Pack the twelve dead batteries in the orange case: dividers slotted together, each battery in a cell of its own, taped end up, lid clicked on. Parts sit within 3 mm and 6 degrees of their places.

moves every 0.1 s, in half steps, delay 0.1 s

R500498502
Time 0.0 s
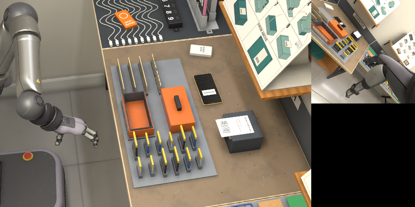C549 R452783460500600500599500515081t513490603i518589604m503590605r489590602e412731525

B505501503
B518503509
R502500504 B531505515
B537506517
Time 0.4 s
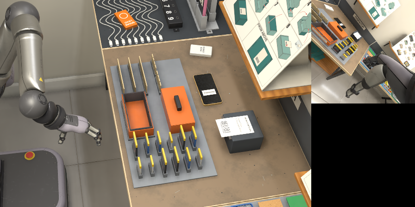C549 R456783462501600500599499517081t513490603i518589604m503590605r489590602e415731526

B530504514
hold
hold
hold
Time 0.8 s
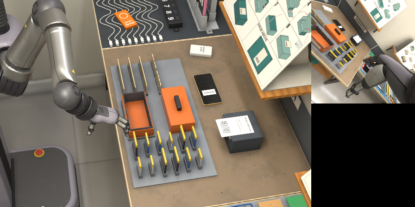C549 R472784470499600500598501520081t513490603i518589604m503590605r489590602e428731532

hold
hold
hold
hold
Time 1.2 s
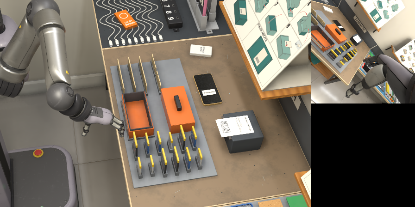C549 R470784469500600500598500520081t513490603i518589604m503590605r489590602e427731532

hold
hold
Rr500498500
Ri501500500m501500500r500479500
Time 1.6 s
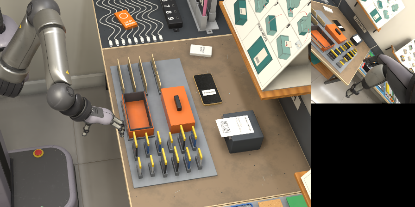C549 R470783469500600500598500520081t513490603i518589604m503590605r489590602e427731532

Ri502500500r501453487
Rm502500500r502449465
Rr502466454
Rr501489468
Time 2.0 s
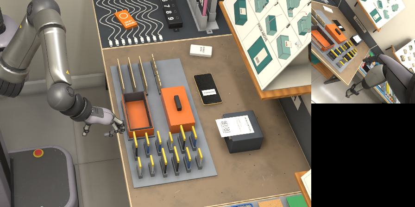C549 R470783469500600500598500520081t513490603i520589604m505590605r491538581e427731532

Rr501499485
Rr500500495
hold
R504500504500498498500
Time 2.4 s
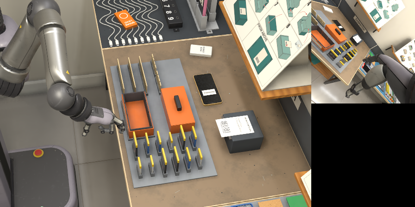C549 R470783469500600500598500520081t513489603i520589604m505590605r492534556e427731532

R512504510500494496500
R525510519500486492500
R539516531498478488500
R555522543498470484500
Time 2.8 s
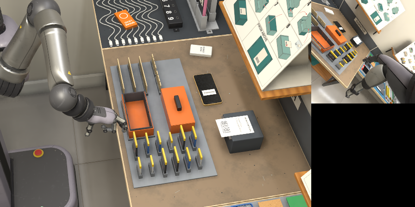C549 R472784470503600500597497524081t513489603i520589604m505590605r491534555e427731531

R570528554497462478500
R580532570499456472500e516510498
R590536584499452464500
R597538601501448458500
